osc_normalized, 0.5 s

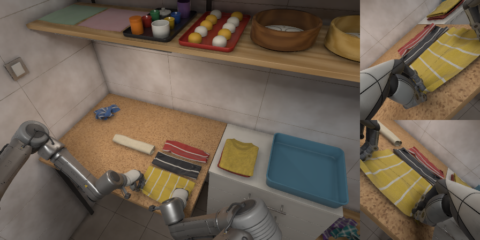R 571 -129 816, 2 1 -100, 99 15 2, 0, tips 18 47 134, 27 53 136, 6 46 133, -11 43 66. L 576 91 816, 1 0 -100, -99 16 -1, 0, tips 17 -43 134, 25 -63 133, 7 -55 135, -11 -44 64. Base. Camera 176 -370 1806, 64 33 -69, 41 -91 -5

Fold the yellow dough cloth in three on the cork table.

[0.008, -0.001, 0.031, 0.000, 0.000, 0.000, 1.00, -0.005, 0.002, -0.006, 0.000, 0.000, 0.000, 0.000, 0.000, 0.000, 0.000, 0.011, -0.030, 0.009, -0.001, 0.035, 0.000, 0.000, 0.000, 1.00, 0.000, 0.000, 0.000, 0.000, 0.000, 0.000, 0.000, 0.000, 0.000, 0.000, -0.011, -0.015, 0.000, 0.000, 0.000]
